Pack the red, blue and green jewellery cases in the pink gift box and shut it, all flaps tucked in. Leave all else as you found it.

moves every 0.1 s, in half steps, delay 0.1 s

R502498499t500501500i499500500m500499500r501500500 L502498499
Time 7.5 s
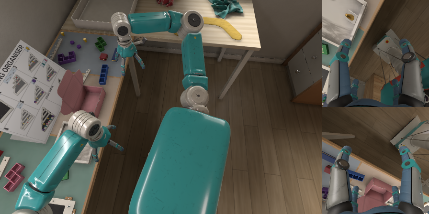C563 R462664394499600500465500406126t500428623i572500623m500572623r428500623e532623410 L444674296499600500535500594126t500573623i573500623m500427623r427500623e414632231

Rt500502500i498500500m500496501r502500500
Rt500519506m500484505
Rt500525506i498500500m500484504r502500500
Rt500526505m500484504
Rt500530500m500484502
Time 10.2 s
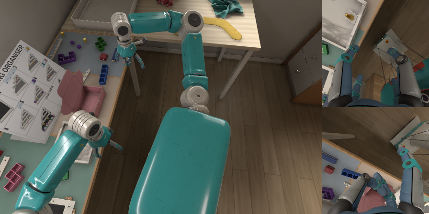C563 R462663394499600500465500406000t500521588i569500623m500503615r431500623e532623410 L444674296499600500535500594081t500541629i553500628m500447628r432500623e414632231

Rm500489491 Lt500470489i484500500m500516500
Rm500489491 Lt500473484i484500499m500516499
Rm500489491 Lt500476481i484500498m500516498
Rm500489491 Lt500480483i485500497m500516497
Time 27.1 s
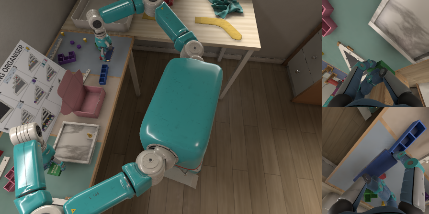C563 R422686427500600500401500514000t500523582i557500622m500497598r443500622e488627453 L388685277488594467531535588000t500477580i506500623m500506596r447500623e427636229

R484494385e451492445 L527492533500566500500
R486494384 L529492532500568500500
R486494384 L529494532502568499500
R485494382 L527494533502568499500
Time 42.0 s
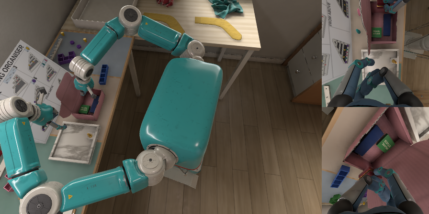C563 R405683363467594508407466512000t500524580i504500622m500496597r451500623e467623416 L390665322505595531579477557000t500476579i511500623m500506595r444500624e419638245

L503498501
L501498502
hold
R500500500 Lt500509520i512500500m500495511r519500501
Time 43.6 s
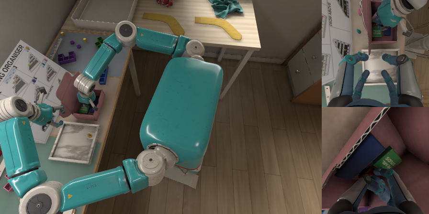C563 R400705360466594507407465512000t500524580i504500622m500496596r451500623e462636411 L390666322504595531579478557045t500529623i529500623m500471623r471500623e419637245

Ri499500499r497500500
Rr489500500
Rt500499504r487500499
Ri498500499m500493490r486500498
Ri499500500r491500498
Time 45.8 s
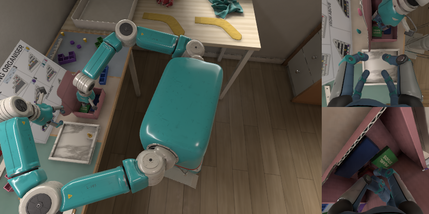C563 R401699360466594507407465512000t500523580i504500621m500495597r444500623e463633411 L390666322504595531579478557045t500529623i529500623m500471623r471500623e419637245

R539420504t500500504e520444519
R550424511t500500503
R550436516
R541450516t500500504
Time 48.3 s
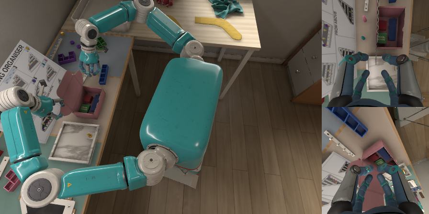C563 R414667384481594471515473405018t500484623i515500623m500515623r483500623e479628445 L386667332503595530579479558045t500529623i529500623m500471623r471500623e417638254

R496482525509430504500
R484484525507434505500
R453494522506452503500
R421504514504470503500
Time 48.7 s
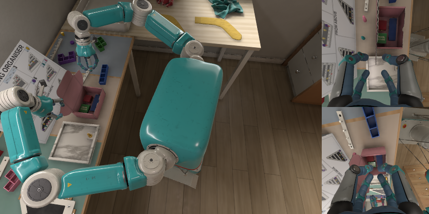C563 R411665389491595469553478418019t500484623i516500623m500516623r484500623e477631443 L386667332503595530579479558045t500529623i529500623m500471623r471500623e417638254

R417510507503486501500
R430508507
R457504505501500502500
hold
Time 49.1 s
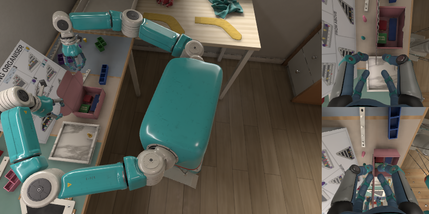C563 R395667390494595470561479424019t500484623i516500623m500516623r484500623e466634424 L386667332503595530579479558045t500529623i529500623m500471623r471500623e417638254

R498498501
hold
Rt500499500i502500500m500502500r498500500 L502498499t500498500i499500500m500502500r501500500
R500508496t500498500 L504510503t500490500i490500500m500510500r510500500
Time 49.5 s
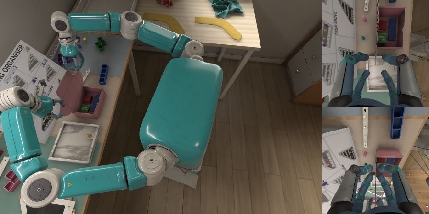C563 R394667391494595470561480423019t500484623i516500623m500516623r484500623e466634424 L386667332503595530579479558045t500529623i529500623m500471623r471500623e417638254

R499522489i502500500m500502500e501508502 L504526507502502499500t500488500i488500500m500512500r512500500
R499528487500502500500 L505532509501500497500t500487500i488500500m500512500r512500500
R503524489500506500500 L507526508500494500500t500488500i488500500m500513500r513500500
R512514493499522503500 L513514507501478502500t500498499i497500499m500504499r503500499
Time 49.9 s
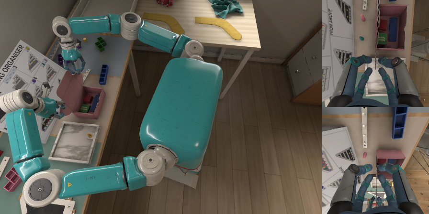C563 R394673388493595470559480422023t500482623i518500623m500518623r482500623e466636425 L387673334503595531578478559017t500514624i517500623m500484624r483500624e416641254

R519504494499542503500 L520506503499458503500t500494497i491500496m500509496r509500496
R526500490499558503500e526486552 L526500502500442504500t500497500i495500500m500504500r505500500
R529498486500566504500e531478547 L529498502503434505500t500497499i496500499m500505499r504500499
R529498482498572505500e527476536 L531498506503428505500t500495498i494500497m500508496r506500497
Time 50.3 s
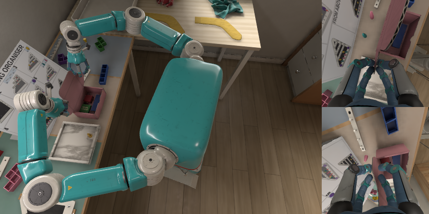C563 R398674387480595475526481405023t500481623i518500623m500518623r482500623e472633436 L391675334489595530550479584009t500511623i510500622m500488623r490500622e418639250

R529498477496578505500e520470519 L531498510503422505500t500492495i490500494m500513492r510500494
R525502475494580506500e515466506 L529500516505418504500i492500495
R520500470494580506500 L527500519507418505500r506500496
R517500470493578508500 L525502520508420507500i494500497r506500497
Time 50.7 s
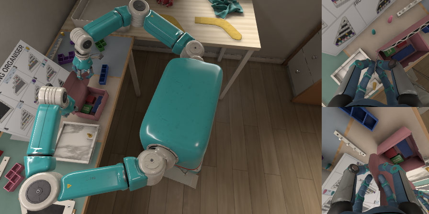C563 R403675382465593489470477407024t500481623i518500623m500518623r482500623e475626438 L397675337469593521496477597006t500509622i507500620m500491622r493500620e418635254

R514502472494576510500t500502500 L522502520507426508500t500494497
R511502475492568511500t500502499m500501500 L520504519508434510500m500510495
R508504477493556513500 L517506518510442513500
R513508482496546521500e497482479 L518510513511454519500
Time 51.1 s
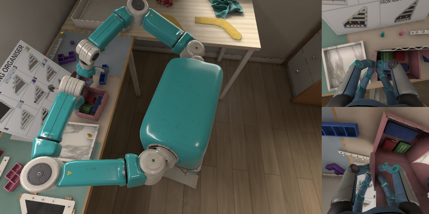C563 R405676377455589504433469433021t500482623i518500623m500517622r482500623e473622432 L401676341455589508452468582004t500509621i508500620m500491621r493500620e417632265

R519514485497536531500m500503501e503482489 L524516510511466528500
R524518489498522538500 L529522502511480535500
R527522494502508540500 L529526498508492539500
R526526497505500543500m500503501 L525530495505500543500i493500496e499504528
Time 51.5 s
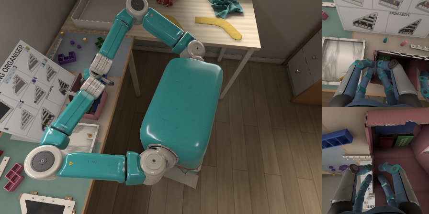C563 R409680375434574513433450445022t500482623i518500623m500518623r482500624e474620431 L406680342433574506450450570004t500509621i508500620m500491621r493500620e416633271

R524528498505498543500 L523532496504502544500e504490541
R520526496505498538500 L521530497504502539500e508482548
R516522496505500534500 L516526496502502533500e508488548
R511518499505498525500t500500501 L511520496500502525500e507494542
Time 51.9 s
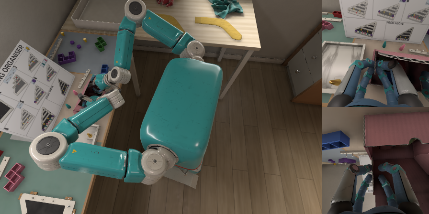C563 R413686374416552515450436441024t500482623i518500623m500520624r482500624e471625430 L409686341415552509468435569004t500508621i508500620m500491621r493500620e418631280

R509510500504496519500m500499500 L508512498501502518500m500510494e507494533
R507508505508494510500t500500501 L506508499499502510500e504498519
R504500511514488504500 Le502498508
R517490509512490500500
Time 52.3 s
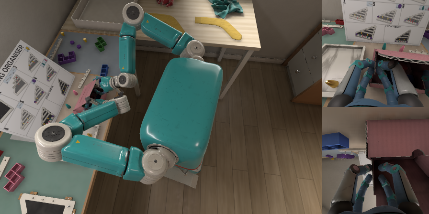C563 R414688375411544513458435437023t500482624i518500623m500519624r482500624e470627429 L410688341411544510475433570004t500508621i508500620m500491621r493500620e419630285

R537480505506494499500t500500499
R538472515511488491500
R528470542525476479500
R514458550540462478500e577422551
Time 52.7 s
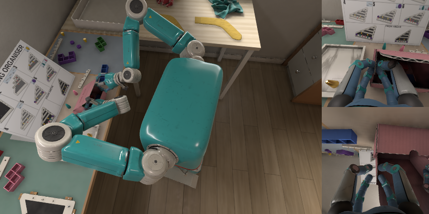C563 R420684378412547509462443427023t500482623i518500623m500519623r482500624e474622433 L410687341411544510475433570004t500509621i508500620m500491621r493500620e419630285

R503442537549452482500
R497426515555446488500 L501498497
R495416496556442494500
R492418477557442500500
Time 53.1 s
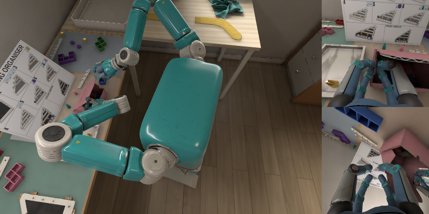C563 R421671385417556498489479403023t500482623i518500623m500519623r482500624e491606442 L410687341411544510475433570004t500509621i508500620m500491621r493500620e419630285

R489430460558444505500e537436456
R484450438559446508500e510446432
R479470418559448515500e485462419
R479488413553454516500
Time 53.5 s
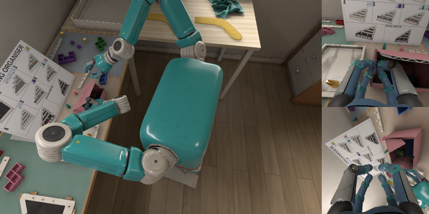C563 R418658374418555488529522407023t500482623i518500623m500519623r482500624e499592433 L410688341411544510475433570004t500509621i508500620m500491621r493500620e419630285

R483502420544464514500
R489514440528478510500
R496524459
R498520480501498502500
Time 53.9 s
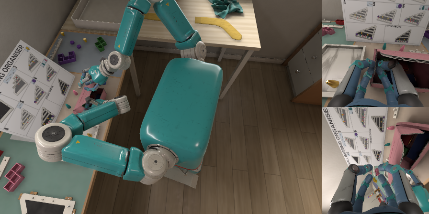C563 R415661358416552484545549425023t500482623i518500623m500519623r482500624e491590415 L410688341411544510475433570004t500509621i508500620m500491621r493500620e419630285

R501508493
hold
hold
R503502501499500498500t500501500i499500500m500498499r503500499 L501498497493506504500i495499497m500509495r505499497e509478509
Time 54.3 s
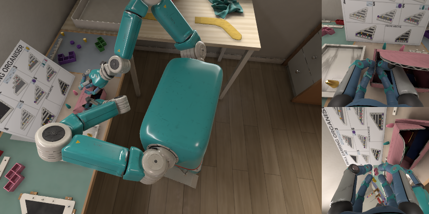C563 R414662357416552484545549425023t500482623i518500623m500519623r482500624e490591415 L410688341411544510475433570004t500509621i508500620m500491621r493500620e419630285

R504504503t500504500i495500500m500494499r506500499 L502500495488512507500t500498499i498500499m500504498r503500499e513464511
R504504503m500494500r506500500 L503500496491510505500t500501500i501500500m500499500r499500500
R503502501t500504500i495500500 Lt500502500i502500500m500498500r498500500
R503504498t500504500i495500500m500495500r505500500 Lt500503500i503500500m500497500r497500500
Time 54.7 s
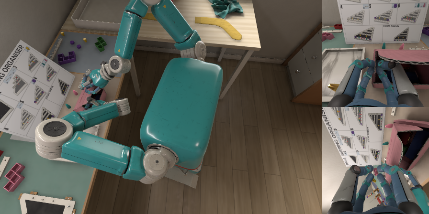C563 R415663357416552483545548425015t500486623i514500623m500514623r486500623e489591415 L410688340410542513481436575006t500510622i509500621m500490622r492500621e421625287

R503502498500498500500t500504500i495500500m500495500r505500500 L503496498t500504500i504500500m500496500r496500500
Rt500504500i495500500m500494500r506500500 L522486495t500511501i512500502m500488501r488500502e512478514
R502500499500500500500t500504500i495500500m500494500r506500500 L539476488t500514501i514500502m500486501r483500502e523456521
R504500500t500504500i495500500m500494500r506500500 L532476464500500491500i512500502m500488501r486500502e523442487
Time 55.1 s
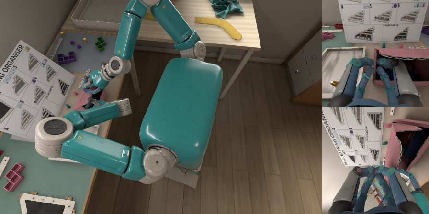C563 R415664357417553483546548425005t500491623i508500623m500509624r492500624e489592416 L414686339410542513481437575026t500520622i518500622m500481622r482500622e423621289

R508502498t500505500i495500500m500494499 L510482435498500480500i508500501e511444430
R515512494504506500500t500505500 L474482428495498466500
R524524494509512500500t500503499i495500498m500493497r506500497 L446480443492498452500t500501500
R532538491511516499500t500506497i490500495m500489495r510500495 L421476478493498442500
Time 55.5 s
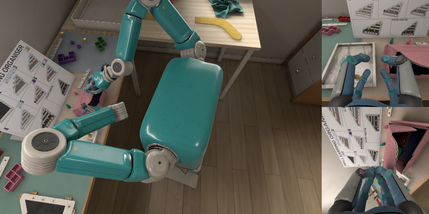C563 R417667357416553486544550425002t500492625i507500625m500508625r493500625e488592414 L412683327419558511469444577038t500526623i526500623m500474623r474500623e425613274

R537554493509516500500 L408474512494498439500m500499500
R532560496506510499500e471522457 L406474529495500441500
R526558497502504499500e470528471 L409476530494500444500
R520548498e471528482 L420486542495500450500
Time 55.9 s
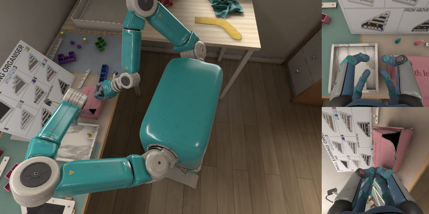C563 R424678356416554497538554425001t500492624i506500625m500507625r493500625e483595404 L393679329452588506448466578040t500526623i526500623m500473623r474500623e426612256

R513538499m500490495 L431500561496500459500
R507526501i492500495r509500495 L447516578497500470500
R506516499m500491495 L469530593498500485500
R506496499 L486538599
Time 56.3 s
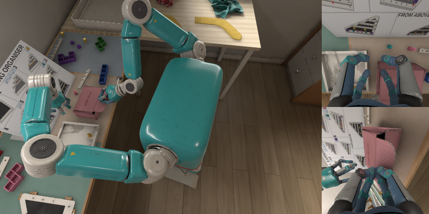C563 R426686355416554497537554424001t500492624i506500624m500507625r494500625e478600401 L380681343479598503441485579040t500526623i526500623m500473623r474500623e421620273

R504472500 L494540597501500502500
R502450499i492500496r508500495 L496544575
R499432498t500505497 L501548543
R505436497 L509542516
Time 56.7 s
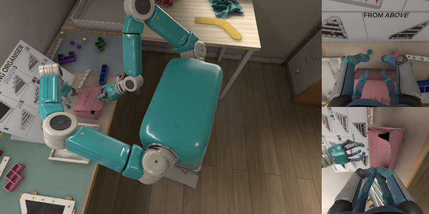C563 R427680355416554497537554424001t500493624i507500624m500507625r493500625e481597403 L379692362480598503441485579040t500526623i526500623m500473623r474500623e421630294

R516460496 L514526501
R523480496501500497500 L517510497
R524486498i492500496m500492495e520484496 L510500497
R521490497499500498500r508500496e516486496
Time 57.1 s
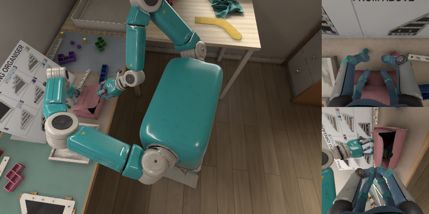C563 R430672355417555497538553424001t500493624i507500624m500507625r493500624e489590404 L382697362479598503441485579040t500526623i526500623m500473623r474500623e421633295

R512494498i493500496
hold
Rr507500496
Ri493500496
Rt500504497m500492496e491508509
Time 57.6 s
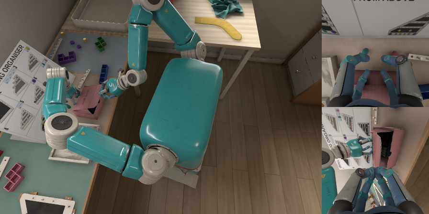C563 R432672355417556497538553424001t500493624i507500624m500507624r493500624e490589404 L382697362479598503441485579040t500526623i526500623m500473623r474500623e421633295

Re477524529
Re467538544
Re465544545
Re466546542
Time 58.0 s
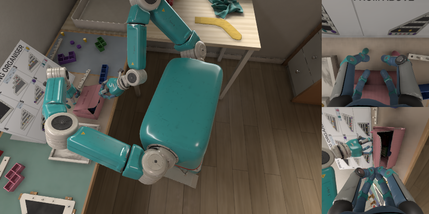C563 R432672355417556497538553424002t500492623i507500624m500507624r493500624e486593409 L382697362479598503441485579040t500526623i526500623m500473623r474500623e421633295

Rm500493496e467550539
R503500496i494500496e468548529
R505508493498500501500e476534511
R504512491497502502500e484520495 L502498499
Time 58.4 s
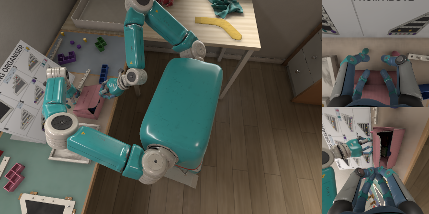C563 R432672355417556497538553424002t500492623i507500624m500507624r493500624e479603417 L382697362479598503441485579040t500526623i526500623m500473623r474500623e421632295

R499510494r506500496e490510494
R493506499e494508497
R489504501499500503500e495508498
R488506502501500506500t500504498
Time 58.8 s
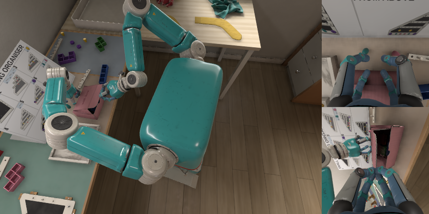C563 R431674353417555497537552423001t500492623i507500623m500507624r493500624e476606417 L382697362479598503441485579040t500526623i526500623m500473623r474500623e421633295

R488506502502500508500
R488508502503500510500
R483512503501500511500i495500498m500493496
R481518504502500515500i496500498 Lm500495501
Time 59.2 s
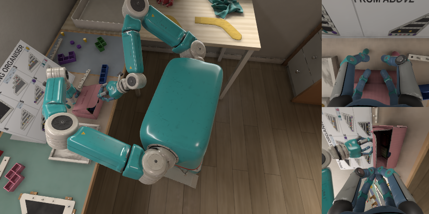C563 R429676354413550497534555424002t500492623i505500622m500508624r493500624e474609415 L381697362479598503441485579035t500526623i526500623m500478622r474500623e421633295

R483528503504500519500t500503498m500494496 Lm500493502
R485534502505500522500 Lm500492502
R483534503504500523500 Lm500493502
R480532504504500523500i496500498
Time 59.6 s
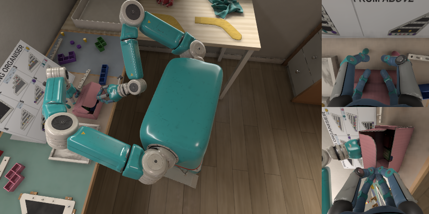C563 R426681354408539498527560425003t500492623i506500622m500508624r493500623e470614411 L381697362479598503441485579038t500526623i526500623m500475623r474500623e421633295

R477530504503500521500
R474524503503500517500t500498500i505500501m500502500r499500500 Lm500494501
R471516505502500512500t500501500i501500501m500499500r501500500 Lm500495501
R475510505501500511500t500502500m500498500
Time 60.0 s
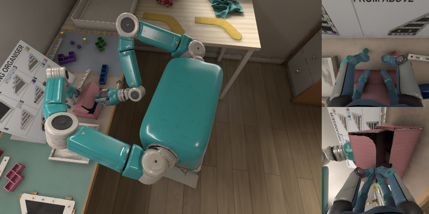C563 R419688355403524499517566426005t500491623i507500622m500509624r493500624e465625407 L381697362479598503441485579040t500526623i526500623m500473624r474500623e421633295

R488504502m500496499r503500499
Rt500504500i497500500m500496499
Rt500502498i497500498m500495497r505500497 Lm500498500
Rt500513491i482500487m500480486r520500486
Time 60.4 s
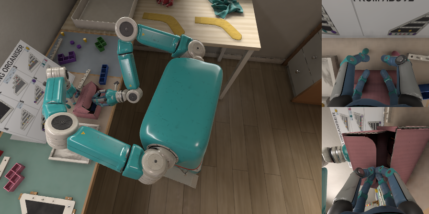C563 R417689356402520499514567427003t500492624i508500624m500508624r492500624e464626407 L382697362479598503441485579041t500526623i526500623m500472624r474500623e421633295

R503498498501500497500t500517488i476500482m500474481r526500481
R522496495501500493500t500509494i487500490m500485489r515500489e503490494 Lm500498500
R544492489498498488500t500492500i506500499m500505498r494500498e507480496
R555478488497498483500t500482500i521500501m500520500r480500500 Lm500499500
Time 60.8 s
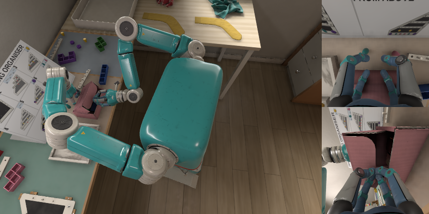C563 R420689355403524499517566427000t500493622i506500621m500507623r494500622e465624406 L382697362479598503441485579041t500526623i526500623m500472623r474500623e421633295

R553460489497500479500t500483501i521500502m500521501r479500501
R536438491495502475500t500484501m500516502
R517424493494500473500t500492501 Lm500501500
R493418499495500475500t500497500
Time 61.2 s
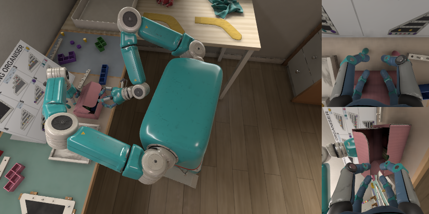C563 R429680353408539498527560425038t500474623i525500623m500526623r475500623e472612412 L382697362479598503441485579042t500526623i526500623m500471623r474500623e421633295

R473424501496500477500i501500500r499500500 Lm500502499
R455452505496500481500t500501500
R447488507497500486500e505500518 Lm500501500
R457524505
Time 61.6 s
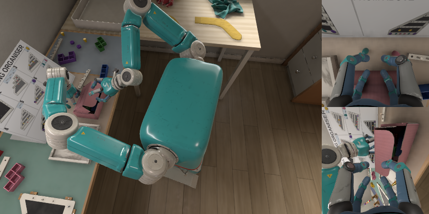C563 R422668354416553497536553423041t500473623i527500623m500527623r473500623e477606420 L382697362479598503441485579040t500526623i526500623m500473623r474500623e421633295

R473544501501500502500
R478542501501500506500
R474532503502500508500
R470530503
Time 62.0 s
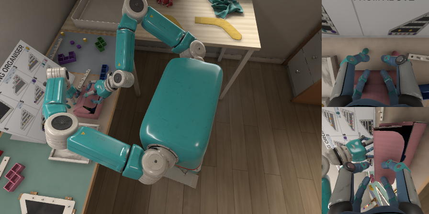C563 R415676355415553497536553423040t500473623i527500623m500527623r473500623e473613418 L382697362479598503441485579039t500526623i526500623m500474623r474500623e421633295

R471534505500498500500
R488528502498498497500
R509522500500500496500
R518516495500500496500i501500501 Lm500499500
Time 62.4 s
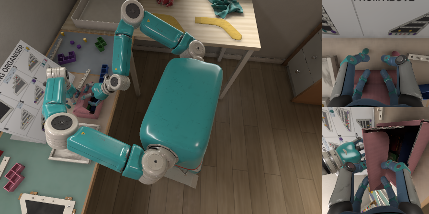C563 R411683355416553496537553423040t500473623i526500623m500527623r473500623e470618418 L382697362479598503441485579039t500526623i526500623m500474623r474500623e421633295

R516514496499500494500i501500501
R514510497497500483500r501500501
R512506498496500472500t500501500
R511502499493500467500i499500500 Lm500499500
